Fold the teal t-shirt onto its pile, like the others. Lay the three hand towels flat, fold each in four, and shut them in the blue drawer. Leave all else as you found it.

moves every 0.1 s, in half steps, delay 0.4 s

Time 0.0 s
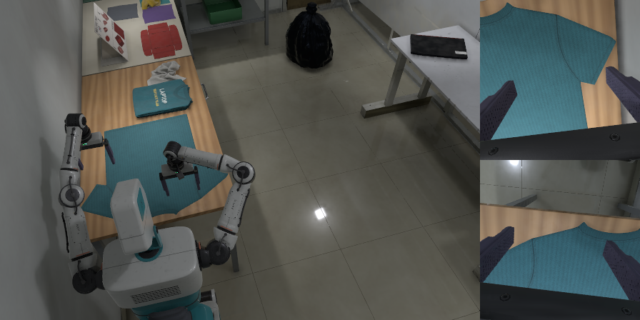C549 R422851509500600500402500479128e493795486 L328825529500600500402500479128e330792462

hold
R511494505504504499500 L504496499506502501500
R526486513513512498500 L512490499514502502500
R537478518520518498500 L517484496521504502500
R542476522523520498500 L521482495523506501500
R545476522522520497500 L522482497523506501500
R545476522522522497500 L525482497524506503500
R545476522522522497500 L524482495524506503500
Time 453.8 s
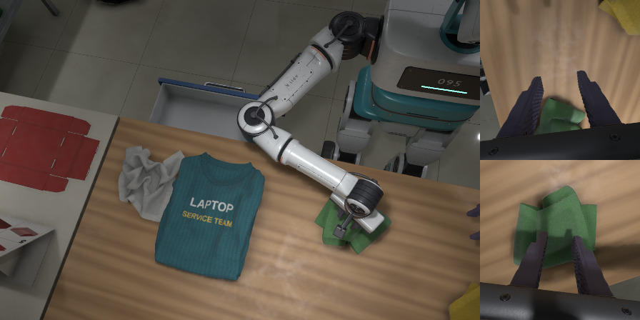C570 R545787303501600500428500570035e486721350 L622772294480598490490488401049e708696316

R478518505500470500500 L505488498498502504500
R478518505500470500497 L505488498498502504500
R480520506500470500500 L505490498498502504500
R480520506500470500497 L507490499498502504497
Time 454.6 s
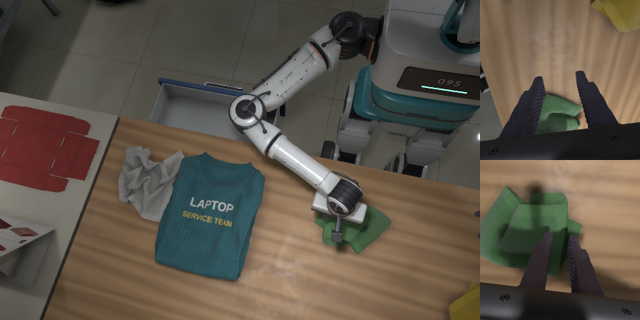C570 R535796305500600500405500531023e481724357 L624768294474596488488484402045e714698321

R480520506500470500500 L507490499498502504500
R480518506500472500500 L507490499498502504497
R488510503500484500500
L500498500
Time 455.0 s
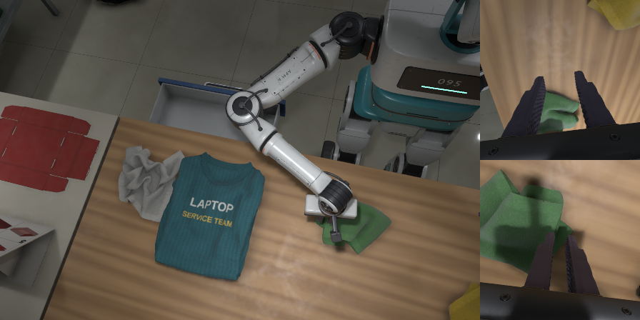C570 R531800306500600500400500509017e479725360 L625765294472595486488482402042e717698324

hold
R500500500
hold
hold
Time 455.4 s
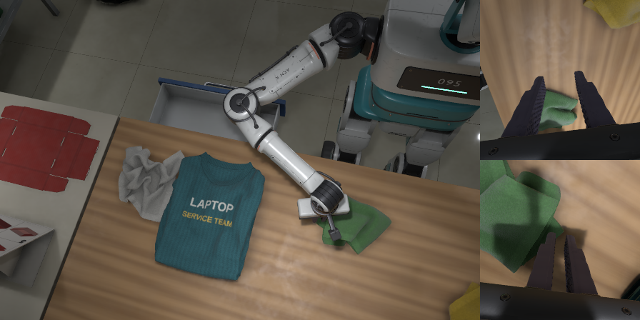C570 R527804307500600500400500490014e477726363 L627764293469594485487480403042e719699326

hold
hold
L498500499
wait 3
R498524499
R496546498e504510497
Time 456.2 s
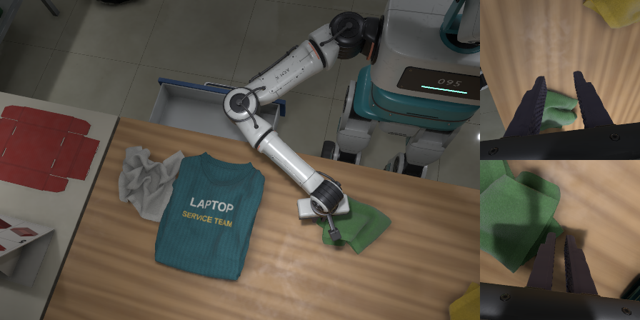C570 R527804307500600500400500490014e477726363 L626764293470594485487480403039e719699326

R496552498
R497544496499498502500
R500534500
R500522500500500500510
R504510500
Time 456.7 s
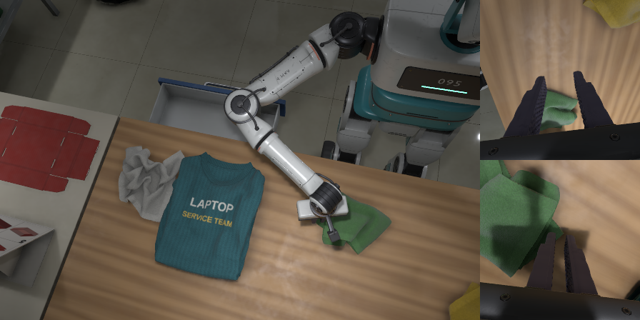C570 R526809307500600500400500490014e477727363 L626763293470594485487480403039e719699326

R511504501500500500519
R517500501
R519500502500500500509
R517500501
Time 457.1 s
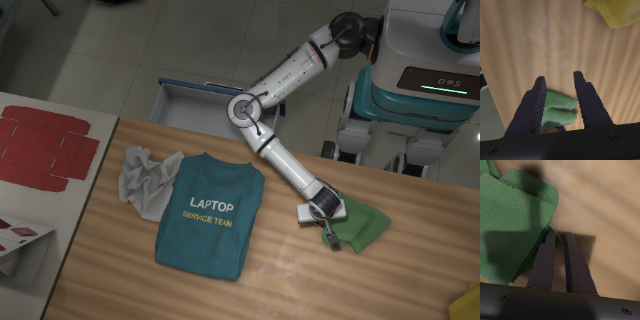C570 R526816307500600500401500490014e479730362 L626764293470594485487480403039e719699326

R513500501
R508502502
R502504501
R500506500
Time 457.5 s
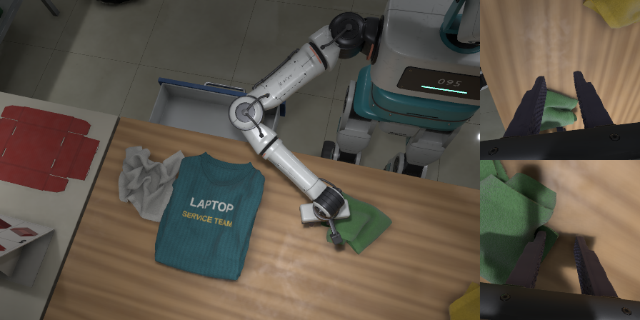C570 R529817307500600500401500490041e480731360 L626764293470594485487480403039e719699326

R500506500
R500504500
hold
hold
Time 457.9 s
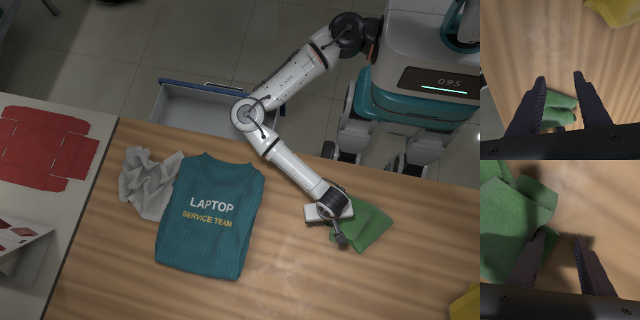C570 R531817307500600500401500490041e480731359 L626764293470594485487480403039e719699326

R500496500500496500500
R500492500498492499500
R500492500498482499500
R502496501500472500500
R505500503500466500500
